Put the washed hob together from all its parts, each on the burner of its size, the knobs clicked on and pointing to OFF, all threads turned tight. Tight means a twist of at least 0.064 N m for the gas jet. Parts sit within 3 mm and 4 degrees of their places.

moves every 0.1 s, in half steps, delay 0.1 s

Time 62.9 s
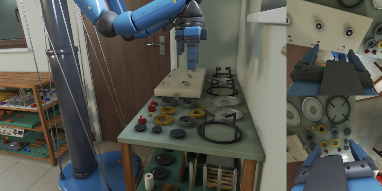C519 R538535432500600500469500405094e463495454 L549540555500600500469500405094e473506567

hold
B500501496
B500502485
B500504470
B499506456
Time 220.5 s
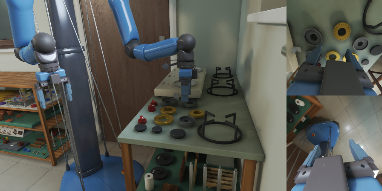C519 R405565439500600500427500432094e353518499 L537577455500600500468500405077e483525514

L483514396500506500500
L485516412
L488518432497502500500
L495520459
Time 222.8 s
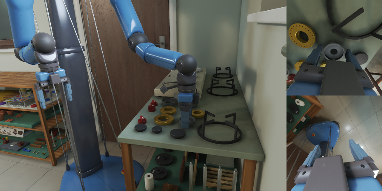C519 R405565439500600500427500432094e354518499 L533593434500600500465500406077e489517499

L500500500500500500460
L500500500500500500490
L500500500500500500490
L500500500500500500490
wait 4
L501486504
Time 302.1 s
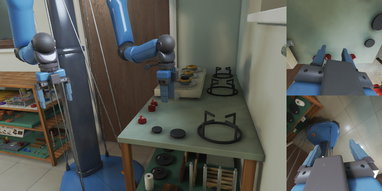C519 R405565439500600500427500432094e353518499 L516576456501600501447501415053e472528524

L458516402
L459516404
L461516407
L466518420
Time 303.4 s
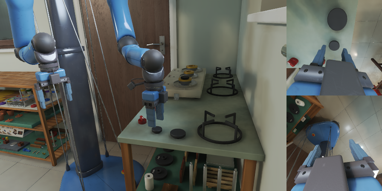C519 R405565439500600500427500432094e354518499 L502585423500600500447500415053e476520498

L500516500
L503526500
L501532502
L500528500
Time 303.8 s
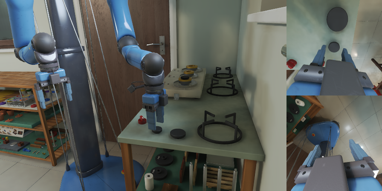C519 R405565439500600500427500432094e354518499 L502590423500600500447500415053e476520498

L500518500
L500508500
L500502500
hold
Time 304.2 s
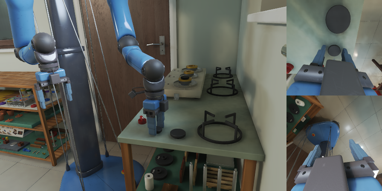C519 R405565439500600500427500432094e354518499 L502593423500600500447500415053e476519497

L500500500500500500460
L500500500500500500460
L500500500500500500460
hold
L500498500500500500460
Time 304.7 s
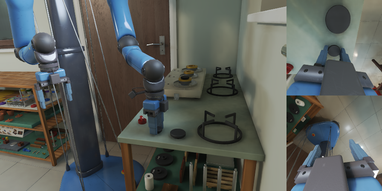C519 R405565439500600500427500432094e354518499 L502593423500600500447500415039e476519497

hold
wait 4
L502488506
L507476517
L520472545
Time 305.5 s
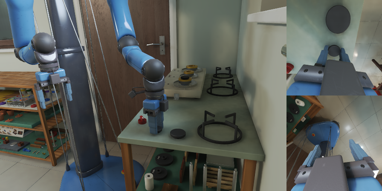C519 R405565439500600500427500432094e354518499 L503591424500600500447500415038e476520499

L530470572
L537470587
L540472592
L543472595
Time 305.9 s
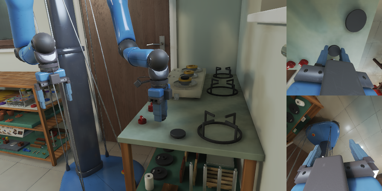C519 R405565439500600500427500432094e354518499 L508586437500600500447500415038e475525510

L543472595
L541472596
L541472596
L543474595
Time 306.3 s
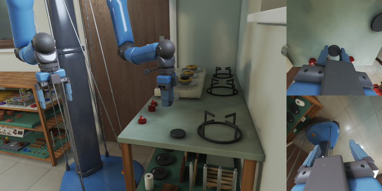C519 R405565439500600500427500432094e354518499 L518579458500600500447500415038e472529524

L543474595
L543472595
L543472595
L543474595
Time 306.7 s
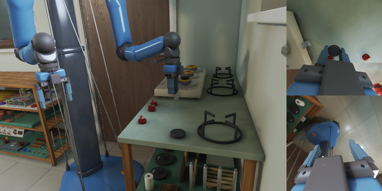C519 R405565439500600500427500432094e354518499 L527573480500600499447500415038e468530532

L544474594
L543476595
L544480597
L545484598
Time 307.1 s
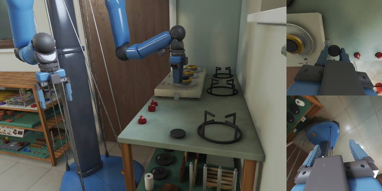C519 R405565439500600500427500432094e354518499 L537567503500600500447500415038e467530536

L545488598
L547492597
L547494597
L546492600
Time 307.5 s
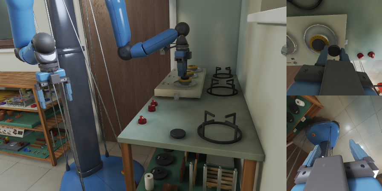C519 R405565439500600500427500432094e354518499 L546565522500600500447500415038e470530536

L546492600
L546494600
L545494598
L544494597
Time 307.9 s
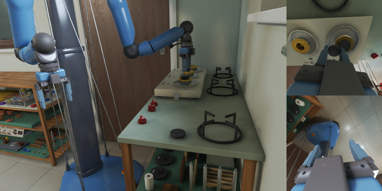C519 R405565439500600500427500432094e354518499 L556563547500600500447500415038e482528540

L543494592
L538494579
L530498565
L523504548
